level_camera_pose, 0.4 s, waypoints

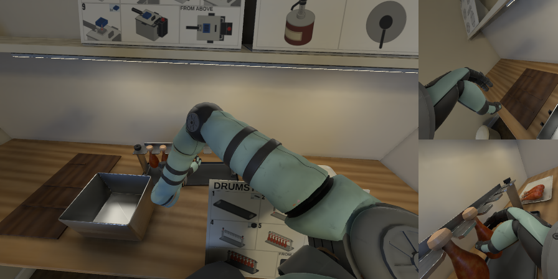R -78 455 438, -23 25 94, 97 -1 24, 35, tips 12 16 105, 19 63 106, 5 64 105. L -444 178 182, -13 97 21, 92 20 -32, 36, tips 13 -15 104, 20 -64 105, 5 -64 105. Base. Head -27 36. Camera 1465, 2 62 78, 100 -3 0
R481614359477525594597499524035t500500500i500500500m500500500 L389544295487597521592520468036t500500500i500500500m500500500 B500500500 E500500

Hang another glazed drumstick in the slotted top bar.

R481613357477526594597499524034i500501500m500499500 L389545295486597521592520468036t501500500
